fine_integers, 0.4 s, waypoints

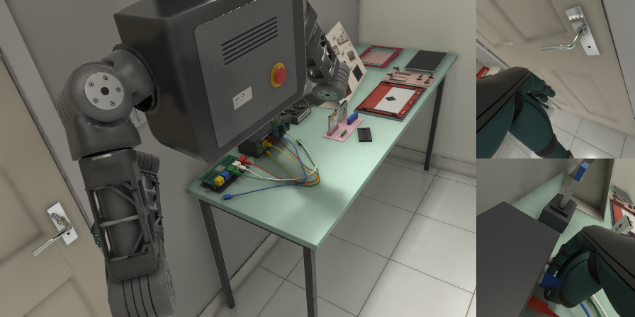R 360 -594 51, 14 -1 -99, 10 -99 2, 15, tips 14 32 125, 23 62 125, 6 62 124, -10 43 56. L 262 215 237, 0 0 -100, -58 -82 1, 96, tips 15 12 123, 21 -106 124, 4 -106 125, -13 -107 122. Base. Camera -534 493 949, 60 -56 -58, -74 -65 -14
36036,-59362,5138,31165,1585,2131,1516,1435,3152,12466,2296,6162,12548,642,6173,12432,-983,4297,5580,26167,21547,23712,29888,-9514,-56,9600,1504,1197,12309,2111,-10565,12424,397,-10618,12530,-1256,-10691,12154,0,0,0

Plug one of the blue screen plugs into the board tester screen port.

36439,-59278,5170,31160,1521,2138,31,1677,4465,12043,2263,5602,12315,594,5667,12257,-981,4301,5572,26217,21544,23720,29888,-9515,-51,9600,1503,1197,12309,2112,-10564,12424,397,-10617,12530,-1257,-10691,12154,0,-4,-1
